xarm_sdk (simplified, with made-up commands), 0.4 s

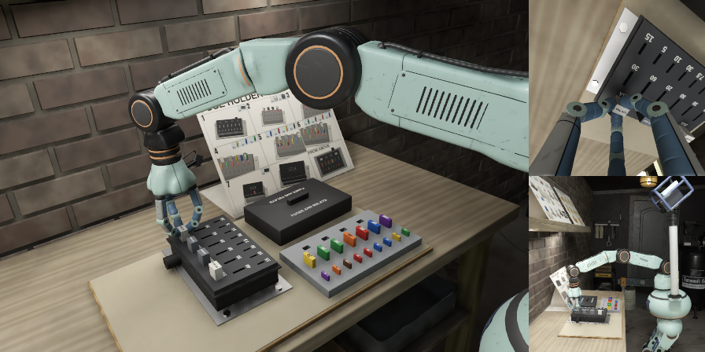R 561 370 88, -7 -1 -100, -100 -7 7, 9, tips 0 -9 144, 12 7 146, -12 7 146. Base. Camera -175 546 555, 80 -41 -44, -48 -87 -6
arm.set_servo_cartesian([561.0, 369.6, 87.5, 176.0, 0.0, -86.0])
arm.set_gripper_position(52)
arm.move_thumb(0.0, -9.1, 144.3)
arm.move_index(12.0, 6.7, 145.9)
arm.move_middle(-12.3, 7.0, 145.8)
base.move(0.0, 0.0, 0.0)

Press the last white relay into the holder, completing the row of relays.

arm.set_servo_cartesian([560.8, 369.6, 86.6, 175.9, -0.2, -86.0])
arm.set_gripper_position(172)
arm.move_thumb(0.0, 14.9, 127.3)
arm.move_index(-23.0, -13.3, 115.9)
arm.move_middle(22.7, -13.0, 115.8)
base.move(-0.1, -0.1, 0.0)
